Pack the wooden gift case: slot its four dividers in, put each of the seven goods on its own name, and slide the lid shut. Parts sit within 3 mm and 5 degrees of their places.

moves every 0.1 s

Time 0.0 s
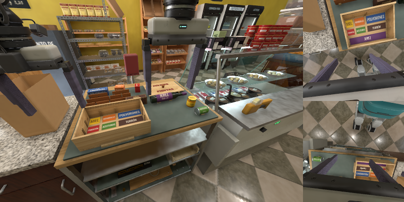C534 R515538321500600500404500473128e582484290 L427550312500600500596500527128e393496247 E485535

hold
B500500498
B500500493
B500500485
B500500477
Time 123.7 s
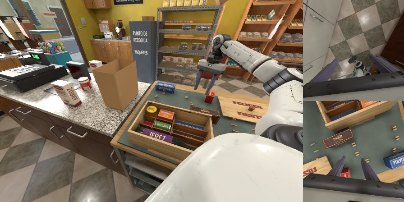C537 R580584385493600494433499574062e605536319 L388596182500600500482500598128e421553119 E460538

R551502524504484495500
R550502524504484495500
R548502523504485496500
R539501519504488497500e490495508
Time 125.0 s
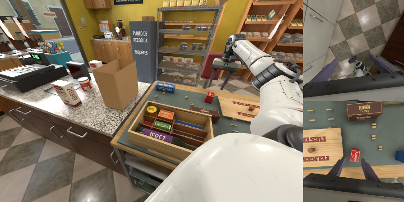C537 R606585397500600500415500553062e599535324 L388596182500600500482500598128e422552119 E460538

R494522504
R496528504
R498528502
R500523500
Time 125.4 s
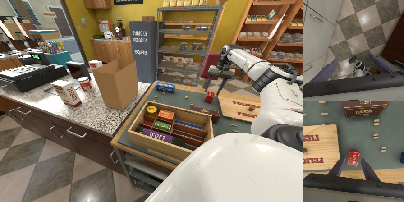C537 R604596398500600500414500552062e600537323 L388596182500600500482500598128e422552119 E460538

R500516500
R500508500
hold
hold
R500500500500500500479
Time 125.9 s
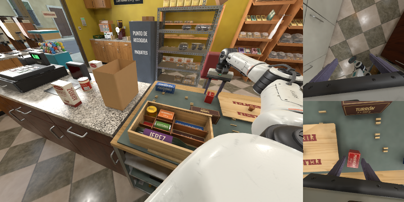C537 R605601398500600500414500552062e600538323 L388596182500600500482500598128e422552119 E460538

hold
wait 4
R500500500500500500494
hold
hold
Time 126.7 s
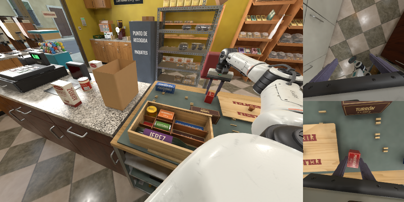C537 R605601398500600500414500552046e600538323 L388596182500600500482500598128e422552119 E460538

R500486500
R499471500
R496458498500501500500
R492451495500503500500
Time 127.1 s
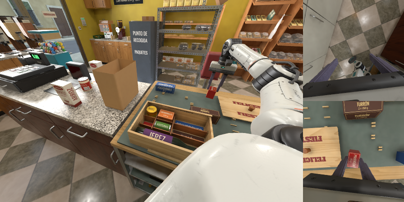C537 R603587397500600500415500553046e599536324 L388596182500600500482500598128e422552119 E460538

R481454489500507500500
R469463484500511499500
R461477479500514499500
R455489475499516501500
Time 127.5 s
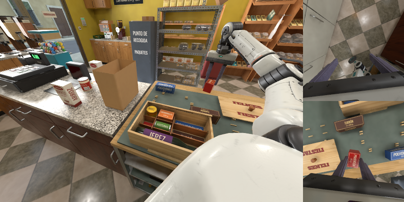C537 R589573390502600502426500567046e602534322 L388596182500600500482500598128e422552119 E460538

R452497473499517501500
R451500473499518501500
R451502473499518501500
R451502473499518502500
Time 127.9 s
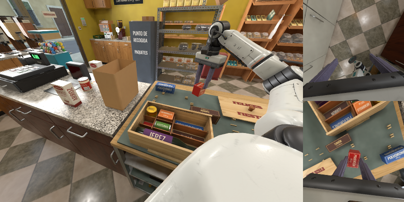C537 R571573380502600501443500582046e604535319 L388596182500600500482500598128e422552119 E460538

R450501474499518502500
R450501474499518501500
R450501473499518501500
R450501473499517501500e487496511 Le500501500
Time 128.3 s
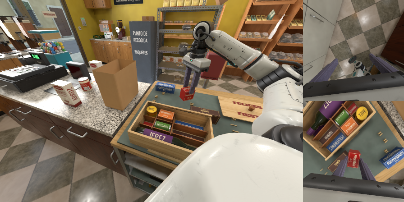C537 R548573367501600501471499596046e601535322 L388596182500600500482500598128e422552119 E460538

R451501473499517501500
R451501473499518501500
R451501473499518501500
R452500474499518501500
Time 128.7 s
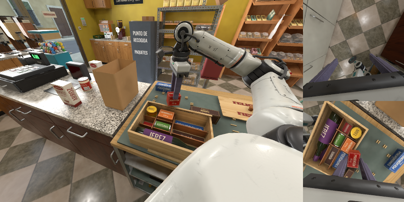C537 R526573356501600500497500600046e592533329 L388596182500600500482500598128e421552119 E460538

R452500474499517501500
R452501474500517500500e468492516
R452501474500518500500
R455499476500517501500
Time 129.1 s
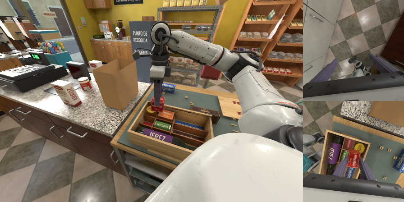C537 R506573344501600500523499597046e578530336 L388596182500600500482500598128e422552119 E460538

R464500480500514501500
R474500486500510501500
R487500492499505501500
hold
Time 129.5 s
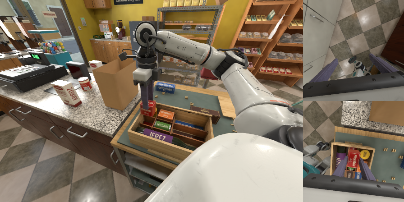C537 R496573339500600500535500594046e568529339 L388596182500600500482500598128e422552119 E460538

hold
hold
hold
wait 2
R498511500
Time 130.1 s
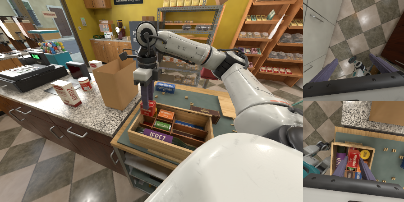C537 R496573339500600500535500594046e568529339 L388596182500600500482500598128e421552119 E460538

R496523500
R497531500500499500500
R499533500
R500532500
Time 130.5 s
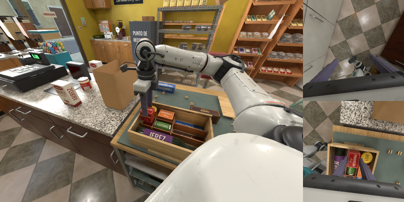C537 R495586339500600500534500594046e569534339 L388596182500600500482500598128e422552119 E460538

R500528500e504507499
R499521500
R499515500
R500513499
